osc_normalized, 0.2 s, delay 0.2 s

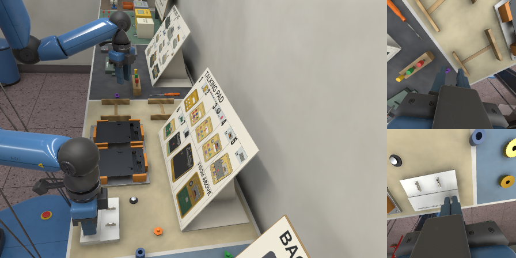R 346 -366 43, 0 0 -100, -1 -100 0, 6. L 448 264 106, 3 1 -100, -72 -70 -3, 28. Base. Camera 420 -825 667, 24 77 -58, 97 -22 12

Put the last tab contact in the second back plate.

[0.001, 0.000, -0.017, 0.000, 0.000, 0.000, 0.83, 0.000, 0.000, 0.000, 0.000, 0.000, 0.000, 0.40, 0.000, 0.000, 0.000]
